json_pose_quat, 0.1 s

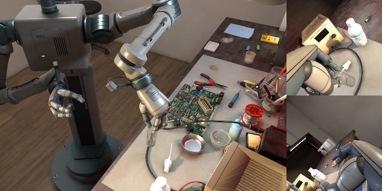R 427 117 125, 51 86 2, 86 -51 1, 55, tips 14 13 122, 24 82 123, 6 83 123, -8 31 78, -18 32 70. L 544 373 129, 0 -1 -100, -73 -68 0, 9, tips 15 -35 122, 23 -59 122, 6 -58 124, -8 -29 64, -17 -31 57. Camera 1054 306 694, -76 6 -65, 7 100 0
{"right": {"position": [0.427, 0.117, 0.125], "rotation": [0.350, -0.608, -0.348, -0.622], "gripper": 0.055, "thumb": [0.014, 0.013, 0.122], "index": [0.024, 0.082, 0.123], "middle": [0.006, 0.083, 0.123], "ring": [-0.008, 0.031, 0.078], "little": [-0.018, 0.032, 0.070]}, "left": {"position": [0.544, 0.373, 0.129], "rotation": [0.004, 0.917, -0.400, 0.004], "gripper": 0.009, "thumb": [0.015, -0.035, 0.122], "index": [0.023, -0.059, 0.122], "middle": [0.006, -0.058, 0.124], "ring": [-0.008, -0.029, 0.064], "little": [-0.017, -0.031, 0.057]}}

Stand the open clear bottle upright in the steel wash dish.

{"right": {"position": [0.428, 0.117, 0.125], "rotation": [0.350, -0.607, -0.348, -0.623], "thumb": [0.015, 0.012, 0.122], "index": [0.024, 0.083, 0.123], "ring": [-0.009, 0.031, 0.077], "little": [-0.018, 0.033, 0.071]}, "left": {"position": [0.539, 0.415, 0.131], "rotation": [0.002, 0.933, -0.360, 0.003], "gripper": 0.000, "thumb": [0.016, -0.054, 0.114], "index": [0.022, -0.051, 0.120], "middle": [0.006, -0.046, 0.117], "ring": [-0.008, -0.029, 0.063], "little": [-0.017, -0.031, 0.058]}}
